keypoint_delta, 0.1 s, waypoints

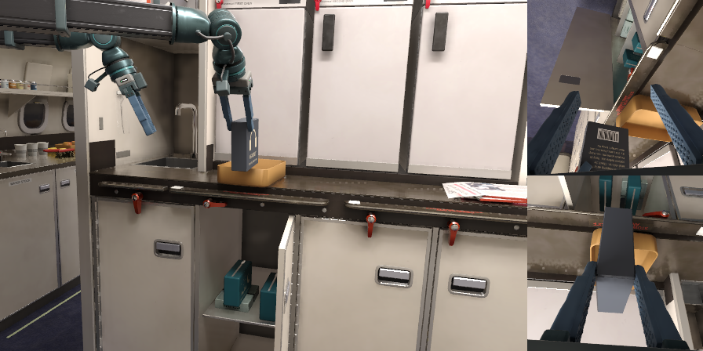R -55 40 979, 13 82 55, -97 0 24, 40. L -285 60 1026, 42 91 7, -18 0 98, 80. Camera 628, 1 16 99, 100 -4 0

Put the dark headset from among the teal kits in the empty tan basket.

R505496567501493510510494510 L501500499497500502499500502
